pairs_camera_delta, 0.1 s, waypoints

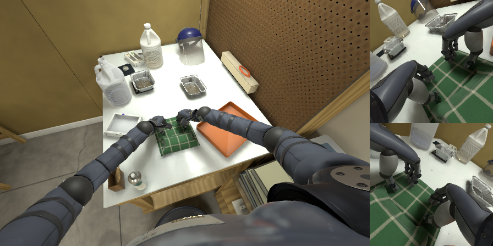R -20 8 868, -21 61 77, -56 -72 41, 32, tips 15 24 125, 21 70 125, 4 70 126, -13 71 122, -28 73 109. L -117 33 851, 21 50 84, 0 86 -51, 32, tips 15 -23 124, 21 -70 125, 4 -71 125, -13 -71 122, -28 -73 109. Base. Head -15 55. Camera 1602, 0 -57 -82

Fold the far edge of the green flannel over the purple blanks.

R: position x=+0 y=-12 z=+5 rotation rx=+1.0 ry=+0.7 rz=-4.2 grip=+1 thumb thumb_x=+0 thumb_y=+1 thumb_z=+0 index index_x=+0 index_y=+1 index_z=+0 middle middle_x=+0 middle_y=+1 middle_z=+0 ring ring_x=+0 ring_y=+0 ring_z=+0 little little_x=+0 little_y=-1 little_z=+0 | L: position x=-9 y=-10 z=+4 rotation rx=-1.0 ry=-0.7 rz=+4.2 grip=+1 thumb thumb_x=+0 thumb_y=+0 thumb_z=+0 index index_x=+0 index_y=-1 index_z=+0 middle middle_x=+0 middle_y=-1 middle_z=+0 ring ring_x=+0 ring_y=-1 ring_z=+0 little little_x=+0 little_y=-1 little_z=+0 | base forward=-1 left=+0 turn_left=+0.0 | head pan=-0.3 tilt=-0.1
